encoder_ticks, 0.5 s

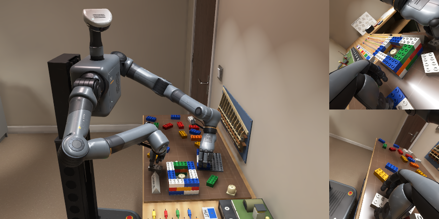R joints 1 67 -29 132 84 -61 -33, 343 -163 50, -21 4 -98, 20 98 -1, 42, tips 17 17 124, 26 76 124, 6 76 125, -13 40 67. L joints 64 9 -59 58 86 -62 -50, 581 -147 68, 0 0 -100, 13 99 0, 41, tips 16 -18 124, 26 -76 125, 6 -76 125, -13 -40 67. Torso joints 740. Base. Camera 478 -1283 825, -7 91 -40, 100 8 2
2058,2807,1715,3554,3001,1356,1673,42,17,17,124,26,76,124,6,76,125,-13,40,67,2776,2148,1381,2706,3028,1342,1479,41,16,-18,124,26,-76,125,6,-76,125,-13,-40,67,740,0,0,2048

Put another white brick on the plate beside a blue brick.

2058,2786,1686,3526,2977,1367,1656,21,17,30,124,25,65,124,6,64,125,-13,40,66,2632,2410,1413,3046,3012,1327,1551,42,16,-17,124,27,-76,125,6,-76,125,-13,-40,67,740,0,0,2048
